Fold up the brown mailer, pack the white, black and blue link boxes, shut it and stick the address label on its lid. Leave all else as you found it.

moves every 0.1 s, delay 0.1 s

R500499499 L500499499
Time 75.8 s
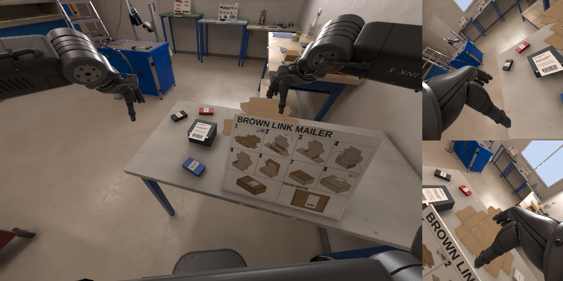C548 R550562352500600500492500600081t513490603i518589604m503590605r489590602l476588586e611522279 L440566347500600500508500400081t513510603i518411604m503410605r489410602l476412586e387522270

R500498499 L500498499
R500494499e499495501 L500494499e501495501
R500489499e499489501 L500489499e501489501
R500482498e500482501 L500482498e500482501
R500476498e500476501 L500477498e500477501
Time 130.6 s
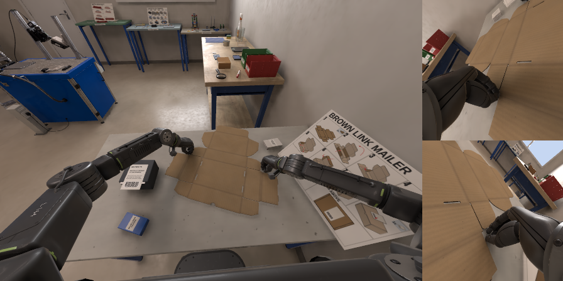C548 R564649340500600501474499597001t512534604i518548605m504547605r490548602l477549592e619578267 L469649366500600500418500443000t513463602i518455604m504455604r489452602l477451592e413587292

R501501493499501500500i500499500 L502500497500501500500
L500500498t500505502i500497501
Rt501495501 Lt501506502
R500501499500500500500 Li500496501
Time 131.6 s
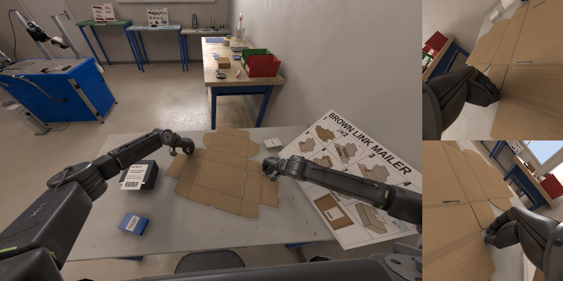C548 R564649339500600500476500597003t513531605i518547605m504547605r490548602l477549592e620576266 L470649366500600500417500444000t512466604i517455605m504452605r489452602l477451592e413587292

R500474499t499498499i500504500m500504500r500503500l500503500 L499478500t500503499i500497500m500498500r500497500l500497500
R497473498i500504500m500503500r500504500l500503500 L499477498t499499499m500497500r500496500l500496500
R492476496501498500500t500499500i500505500m500504500r500505500l500504500 L498478496t499498499i500500499m500496500
R485481494503496501500t500498500m500504500r500504500l500504500 L498481493500501500500t499501499i500498499m500495500r500496500l500496500
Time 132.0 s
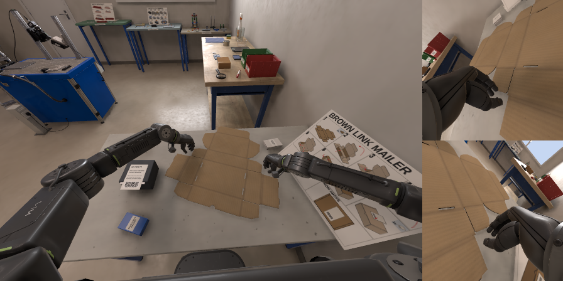C548 R565642339500600500475500597012t513526604i518550605m504550605r490550602l477552592e621573265 L469643366500600500417500444015t514476605i518447606m504450605r489450602l477448592e411584292

R479486491504494501500t500497500i500504500m500504500r500504500l500504500 L498484488
R474489488504493502500t500496500i500504500m500504500r500504500l500504500 L498487483500502500500t500504500i500496500m500496500r500495500l500495500
R472491487504493502500m500503500 L497490479500502500500m500497500e483493492
R471491487504493502500t500496500i500504500m500504500r500504500l500504500 L497492477500503500500t500505500i500495500m500495500r500495500l500495500
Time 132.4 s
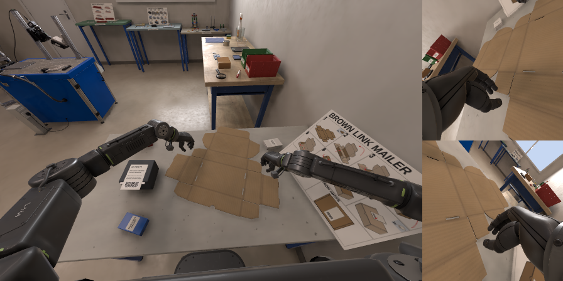C548 R559636336499600504470496595020t512523604i518556605m504556605r490556602l476558592e621572265 L469637363500600500416500445019t513476604i518445605m504445605r489445602l477443592e407582291

R471492487505493502500 L497493476
R471492487505492502500t500495500i500505500m500505500r500505500l500505500 L497493476499503499500t500505500i500495500m500495500r500495500l500495500
R471492487505492502500t500497500i500503500m500503500r500503500 L497493475t500503500i500497500m500497500r500497500l500497500
R471492487504492502500t500495500i500505500m500505500r500505500l500505500 L496493476499503500500t500505500i500495500m500495500r500495500l500495500
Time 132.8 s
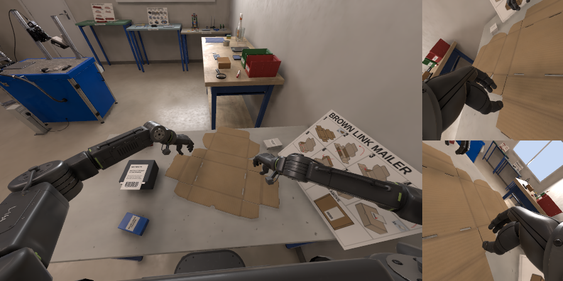C548 R550633333496600509463490592028t512519604i518560605m504560605r490561602l476562592e621574265 L468634356500600501415500447029t513481604i518440605m504440605r489439602l477438592e401580288

R471492487504492502500i500503500m500503500r500503500 L497492476t500503500i500497500m500497500r500497500l500497500
R471492488504492502500t500494500i500505500m500505500r500505500l500505500 L497493476500503500500t500506500i500495500m500495500r500495500l500495500
R474493489504493502500 L497493478t500504500
R482495492 L498495484
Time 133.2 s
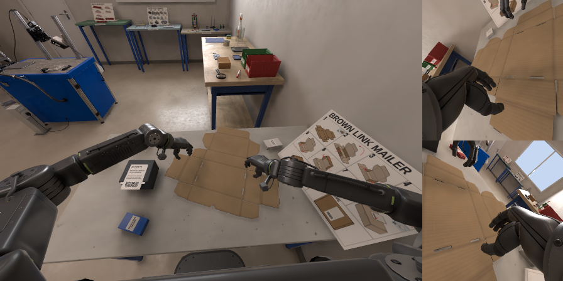C548 R540631329493599513455485588038t512514604i518565605m503565605r490565602l476567592e619577267 L467632348500600500414500450038t512486604i518435605m504435605r489435602l477433592e396579284

hold
hold
L500500499
hold
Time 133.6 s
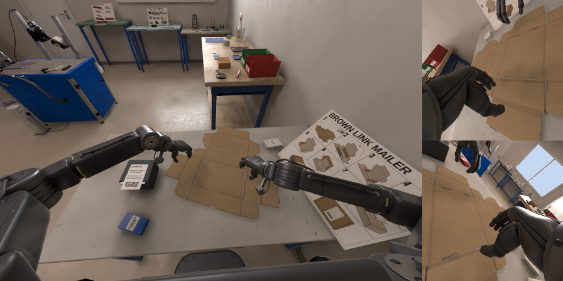C548 R536630327492599515452483586044t512511604i518567605m503567605r490568602l476570592e618579268 L467631345500600500413500451044t512489604i518433605m504432605r489432602l477430592e394579282

hold
B499503494
B498509481
B497517463
B496525447
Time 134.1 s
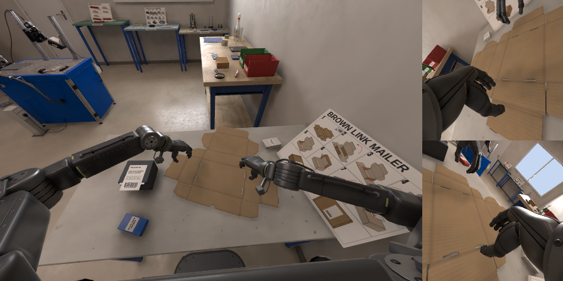C548 R535630327491599515452483586044t512511604i518567605m503567605r490568602l476570592e618579267 L467631344500600500413500451044t512489604i518433605m504432605r489432602l477430592e394579281

B495531436
B494533430
B495533430
B495531435
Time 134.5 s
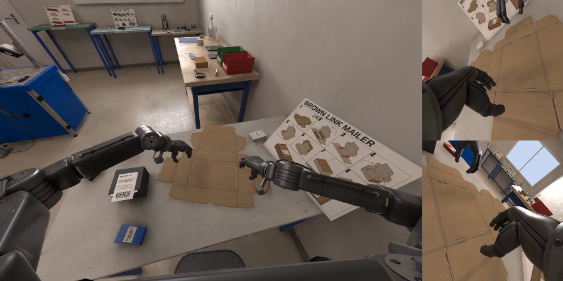C548 R536630327492599515452483586044t512511604i518567605m503567605r490568602l476570592e618579268 L467631345500600500413500451044t512489604i518433605m504432605r489432602l477430592e394579282

B496526445
B497518460
B498510478
hold
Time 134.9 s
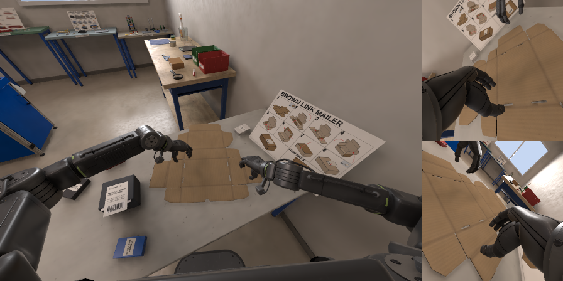C548 R536630327492599515452483586044t512511604i518567605m503567605r490568602l476570592e619579267 L467631345500600500413500451044t512489604i518433605m504432605r489432602l477430592e395579283

hold
hold
hold
hold
